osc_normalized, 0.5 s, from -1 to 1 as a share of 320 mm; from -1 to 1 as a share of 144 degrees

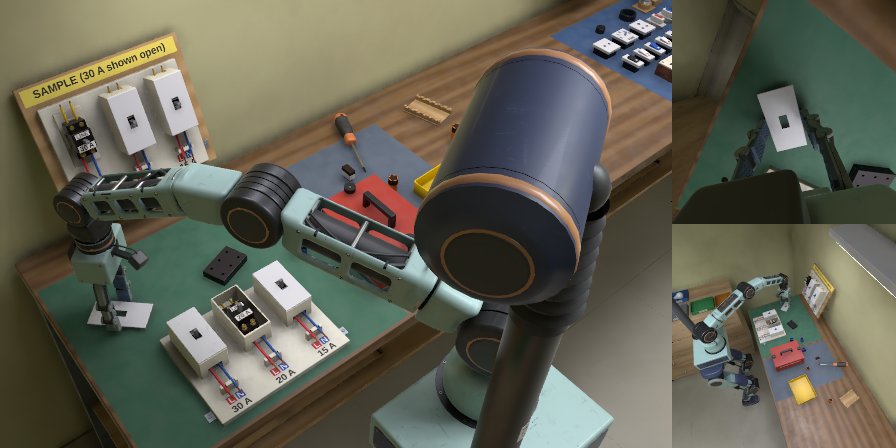R 632 325 829, 0 0 -100, 73 -69 0, 57. Base. Camera -284 539 1920, 55 -44 -71, -62 -78 1

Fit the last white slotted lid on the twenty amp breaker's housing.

[0.000, 0.000, 0.018, 0.000, 0.000, 0.000, 0.31, 0.000, 0.000, 0.000]
